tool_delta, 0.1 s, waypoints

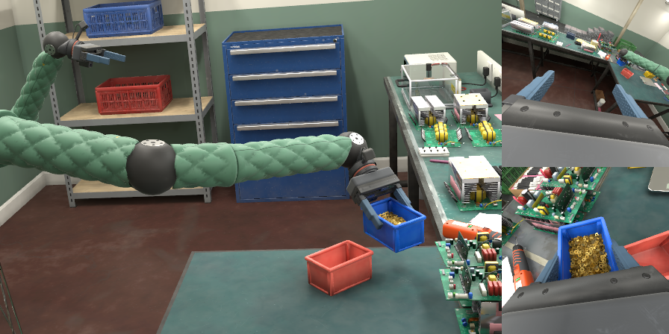R 279 634 1439, 38 59 -71, -90 4 -44, 82. L -474 343 2210, 93 26 -26, -24 -11 -97, 110. Camera 761, -3 32 95, 100 8 0

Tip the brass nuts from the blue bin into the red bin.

R525540452528488491490 L500500501
